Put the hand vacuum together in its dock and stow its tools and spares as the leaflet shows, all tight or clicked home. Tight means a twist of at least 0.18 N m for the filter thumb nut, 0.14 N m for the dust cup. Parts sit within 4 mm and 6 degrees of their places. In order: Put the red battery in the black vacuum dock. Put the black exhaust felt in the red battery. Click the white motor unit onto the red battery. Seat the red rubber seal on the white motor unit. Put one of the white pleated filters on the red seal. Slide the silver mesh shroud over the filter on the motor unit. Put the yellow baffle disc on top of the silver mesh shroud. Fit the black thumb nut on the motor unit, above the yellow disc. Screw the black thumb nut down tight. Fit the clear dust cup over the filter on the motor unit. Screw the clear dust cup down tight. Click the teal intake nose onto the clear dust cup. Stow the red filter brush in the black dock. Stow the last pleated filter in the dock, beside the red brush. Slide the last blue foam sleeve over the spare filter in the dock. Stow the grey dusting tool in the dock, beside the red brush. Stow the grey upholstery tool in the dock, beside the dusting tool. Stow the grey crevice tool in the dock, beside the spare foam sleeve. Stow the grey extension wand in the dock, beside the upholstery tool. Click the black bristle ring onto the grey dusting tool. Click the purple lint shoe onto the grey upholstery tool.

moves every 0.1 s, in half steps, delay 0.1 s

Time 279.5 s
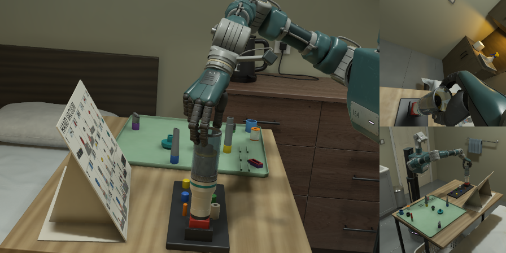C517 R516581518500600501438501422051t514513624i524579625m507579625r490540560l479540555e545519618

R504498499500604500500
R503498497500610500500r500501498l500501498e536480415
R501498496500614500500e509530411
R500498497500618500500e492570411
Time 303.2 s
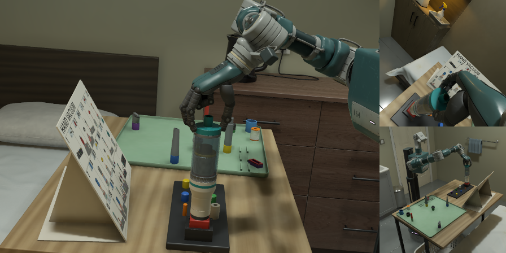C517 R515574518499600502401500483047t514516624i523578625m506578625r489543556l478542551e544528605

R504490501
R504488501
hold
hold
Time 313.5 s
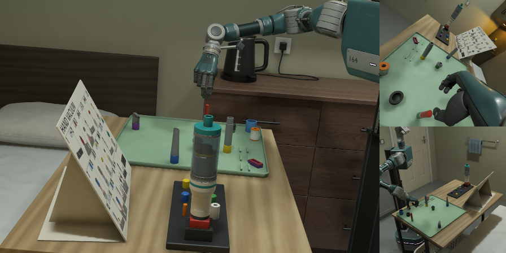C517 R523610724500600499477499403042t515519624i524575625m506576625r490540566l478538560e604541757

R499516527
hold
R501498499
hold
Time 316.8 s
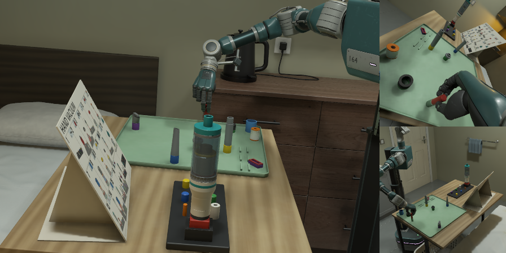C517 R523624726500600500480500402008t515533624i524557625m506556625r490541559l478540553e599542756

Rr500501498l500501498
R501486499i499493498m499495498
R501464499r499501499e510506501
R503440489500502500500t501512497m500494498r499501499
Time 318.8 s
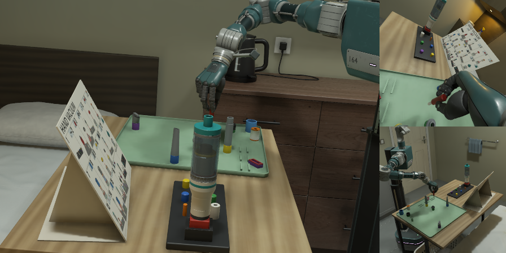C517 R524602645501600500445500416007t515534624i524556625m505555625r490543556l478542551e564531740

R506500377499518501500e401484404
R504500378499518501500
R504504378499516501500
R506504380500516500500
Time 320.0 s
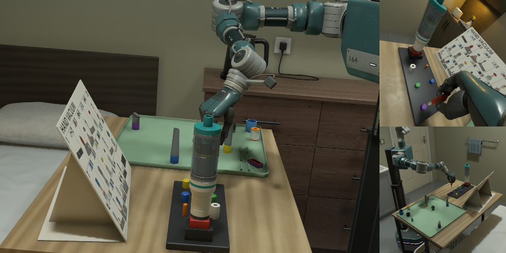C517 R526605573501600500421501439007t515534624i524556625m505555625r490543556l478542551e532533668

R504512381499516501500
R503508383500516500500
R504512387500516500500e541520378
R504514401499512501500
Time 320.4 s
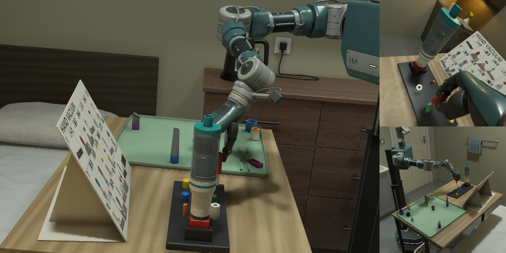C517 R526607549501600501414501448007t515534624i524556625m505555625r490543556l478542551e538538643

R503516422500510503500
R501514453500506503500
R501506479
hold
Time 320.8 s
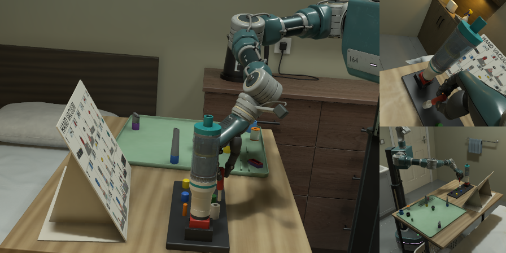C517 R526610538500600501412501452007t515534624i524556625m505555625r490543556l478542551e544541632

R503498503
hold
R501500501499500501500
R500506506499500504500
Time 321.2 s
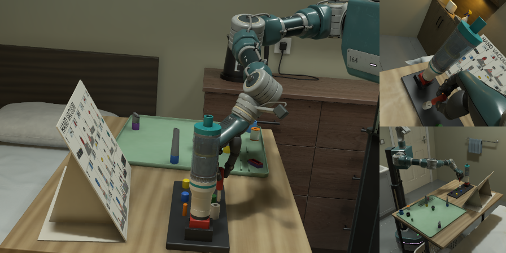C517 R526610538500600500412500452007t515534624i524556625m505555625r490543556l478542551e544541632

R500514511496500507500
R499514510
R500510506
R499506501
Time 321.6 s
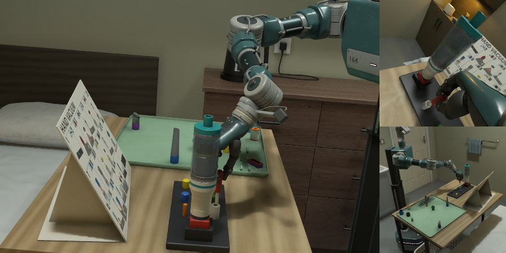C517 R526612540497600498412496452007t515534624i524556625m505555625r490543556l478542551e543542634

R500506500
R500504500
hold
R503502500
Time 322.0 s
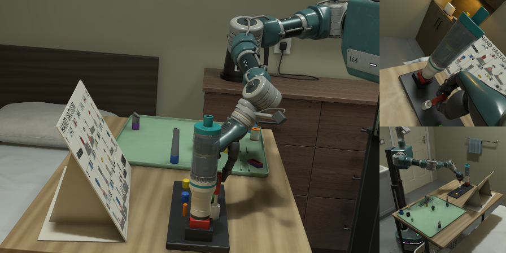C517 R525613540497600498412496452007t515534624i524556625m505555625r490543556l478542551e543543634

R504502499
hold
R503500500
hold
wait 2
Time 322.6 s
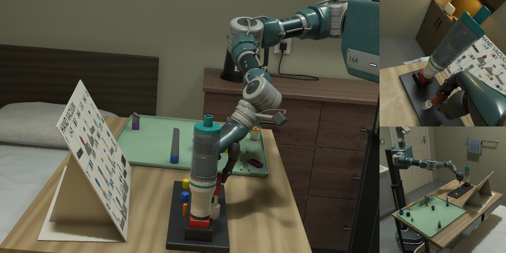C517 R525614540497600498412496452007t515534624i524556625m505555625r490543556l478542551e543543633

hold
R503500503
hold
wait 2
R503514500
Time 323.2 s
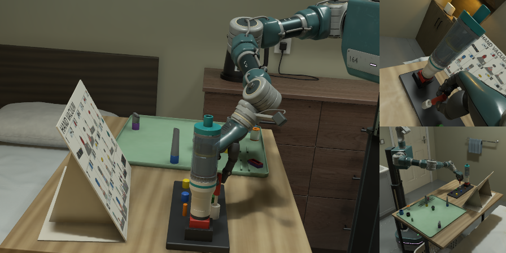C517 R525614540497600498412496452007t515534624i524556625m505555625r490543556l478542551e543543634

R503528500
R504532501
R503522500i497491497e506508491
R503512500
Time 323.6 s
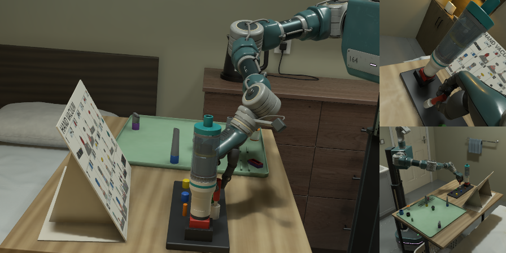C517 R526619540497600498412496452007t515534624i524556625m505555625r490543556l478542551e544546633

R503508500
hold
hold
hold
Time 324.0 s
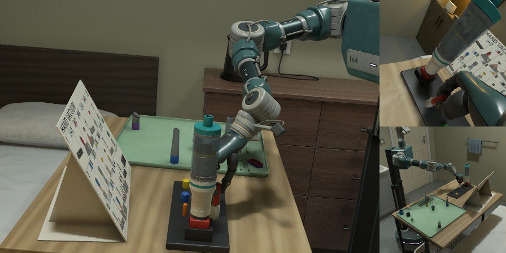C517 R526620540497600498412496452007t515534624i523556626m505555625r490543556l478542551e544546633

Rt501507498i499495498m500497498
R503498500t500501500i500499500m500499500
Rt500499500i500501500m500501500
Rt500499500i500502500m500502500
Rt500498500i500502500m500503500
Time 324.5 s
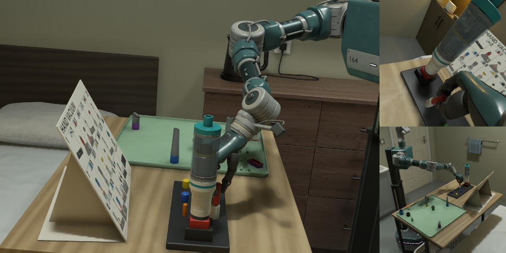C517 R526620540497600498412496452010t515532624i523558626m505556625r490543556l478542551e544546633

Rt500497500i500503500m500503500
Rt500492500i500510500m500511500r500498503l501498502
Rt500494500r500499503l501497503
Rt500497500m501507500r500498506l500498505
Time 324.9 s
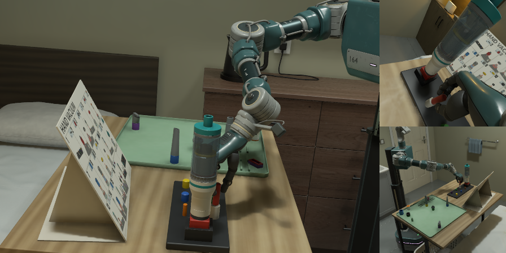C517 R526620540497600498412496452018t515528624i523562626m505561625r490543557l478541552e544546633

Rr500500504
R501482501t500497500i500503499m501504500r500500503l501500502
R501456501t500491500i500508499m500509500r500500502l501500502
R504426513500490500500t500487500i500513500m500513500r500500502
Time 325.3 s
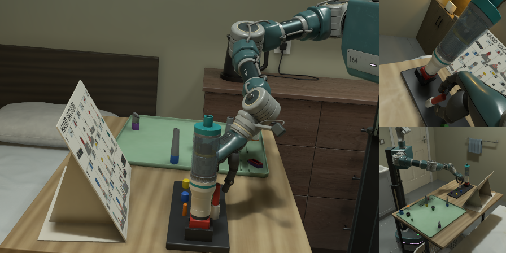C517 R526618540497600498412496452032t515524624i523570625m506570625r490541562l479539556e544544633

R510412532500476500500r500500502l500500502e465444553
R516414558500464500500m500506500r500500502e457438584
R522430583501460499500l500500502
R528450600501458499500r500499501
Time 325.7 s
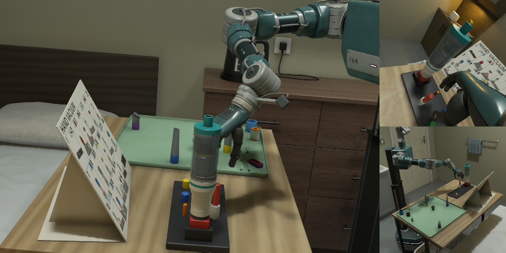C517 R528602548497600498422496438055t515512624i523582626m506582625r490541565l478539559e536533648

R531468609501458499500r500499501
R532480610501458499500
R534488611501458499500
R534492611501458499500
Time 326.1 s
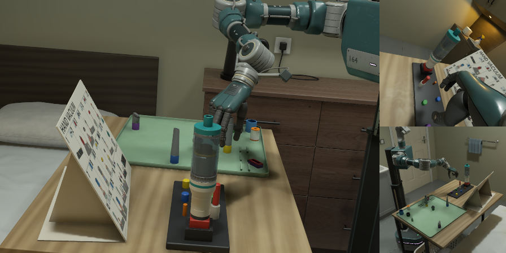C517 R533596569498600497442496418056t515512624i523582626m506582625r490540566l478539560e532529674

R534496614501460499500e513478624
R534502614501460499500e521476624
R532504613501458499500
R532508613503458500500
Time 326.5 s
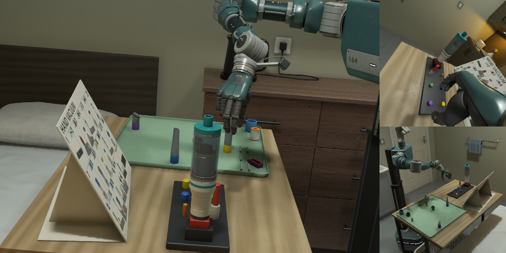C517 R539595592499600497467497406056t515512624i523582626m506582625r490540566l478539560e536525698

R532512613503458500500
R532512613503458500500
R532514613501460499500
R531516611501460499500
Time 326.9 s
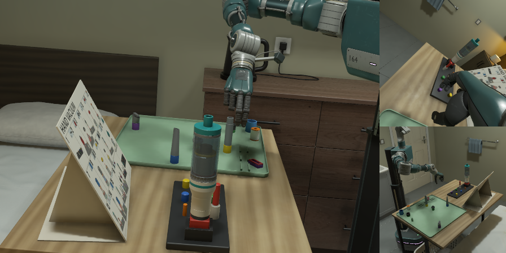C517 R545597614499600498495498400056t515512624i523582626m506582625r490540566l478539560e546524720

R531518611501460499500
R532520610503458500500
R534522611503458500500
R534524611504458499500
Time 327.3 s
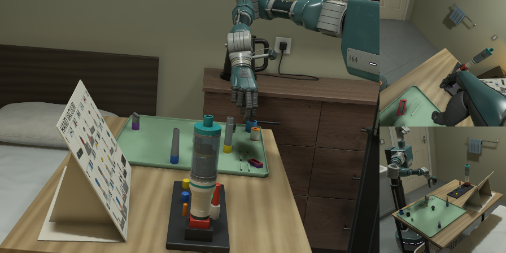C517 R551600636499600498522498403056t515512624i523582626m506582625r490540566l478539560e561529738

R534524611503458497500
R532526610501458499500
R531528611503458500500e581520546
R531530611503458500500e577520539
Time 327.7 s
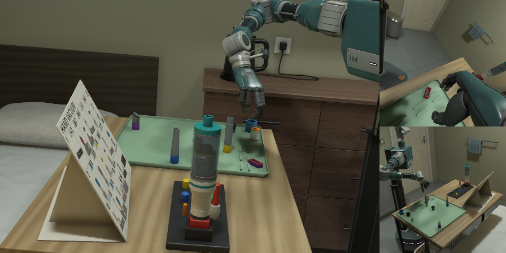C517 R556604655500600498546498411056t515512624i523582626m506582625r490540566l478539560e573531747

R531532611504458499500e571518533
R532534610504458499500
R532538610504460499500
R531542606503460500500
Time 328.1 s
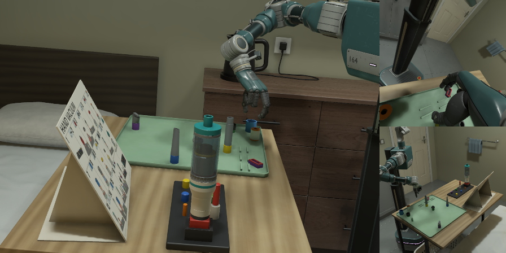C517 R562611680500600499571499430056t515512624i523582626m506582625r490540566l478539560e590535755

R528546600503460500500
R524548585503464500500
R516546561503472500500
R510536535503482500500
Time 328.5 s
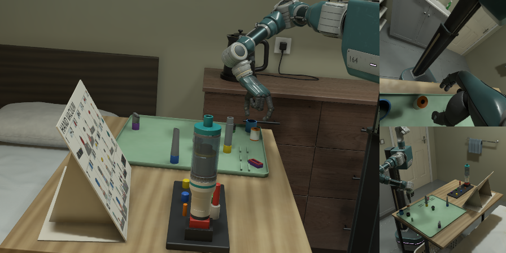C517 R567620698500600499587500450056t515512624i523582626m506582625r490540566l478539560e595534756

Re484490496
hold
hold
R501500499
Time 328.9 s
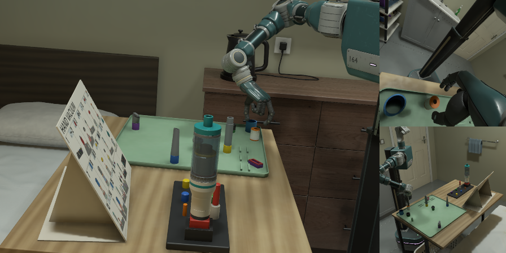C517 R568624701500600500589500455056t515512624i523582626m506582625r490540566l478539560e594533756

R501504499t500503500i500498500m500497500
R500522497t500505500i500495500m500495500
R499540496t500505500e459494488
R499544496t500504500i500495500m500495500e450490485
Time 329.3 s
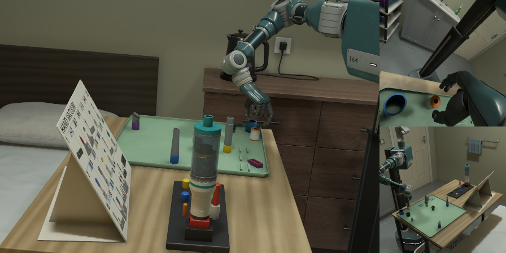C517 R568628701500600500589500455048t515515624i523578626m506578625r490540566l478539560e590532755

R501536496t500504500i500495500m500495500e460492486
R501526499t500504500i500495500m500495500
R501516499t500504500i500495500m500495500
R501508499t500504500i500495500m500495500
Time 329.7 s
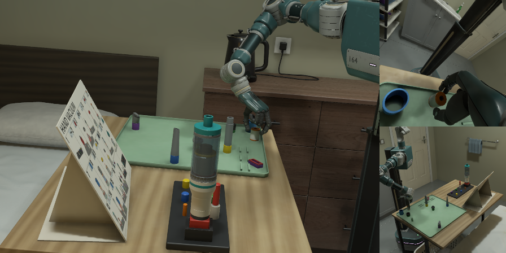C517 R567633700500600500589500455038t515519624i523573626m506573625r490540566l478539560e584531753

R501502499500498500500t500504500i500494500m500495500
R503500500t500504500i500494500m500495500
Rt500504500i500494500m500495500
Rt500505500i500494500m500495500
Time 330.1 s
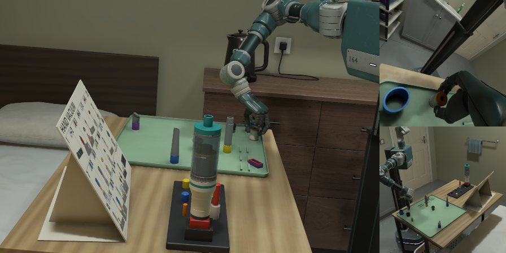C517 R567634700500600500590500455028t515524625i523566626m506567625r490540566l478539560e583531752

Rt500499500i500499499m500495500
Ri500500499m500495500
Rt501509498i499494498m500498499r500500499l501500499
Rt501516496i499492498m500498498r500500497l501500497
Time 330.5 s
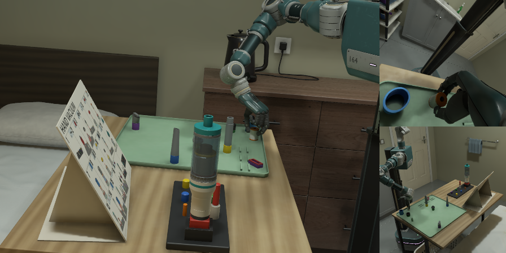C517 R567634700500600500590500455025t515523625i524564625m506562625r490540566l479539560e583531752

Rt501515497i499493499
Rt502514497i499492498m500497498r500500497l501500497
Ri499491498m500496499r500500497l501501497
Rt503512497
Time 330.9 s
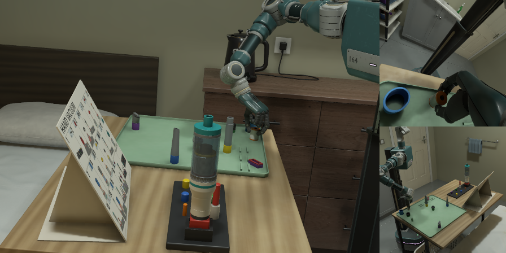C517 R567634700500600500590500455023t514526624i524565626m506563625r490540562l479539556e583531752

Rr500500497l500500498
Ri498490497l500500498
Rr500501497l500500498
hold
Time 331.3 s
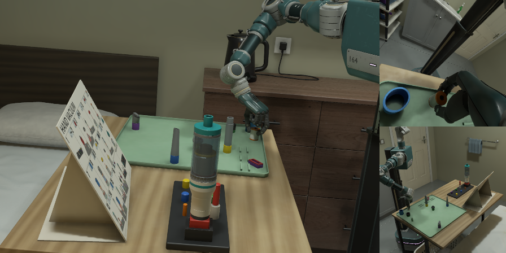C517 R567634700500600500590500455023t514526624i524564626m506562625r490541558l479540553e583531752

R503500497r500501498l500501498
R501500496
hold
Rr499501499l500501499
hold
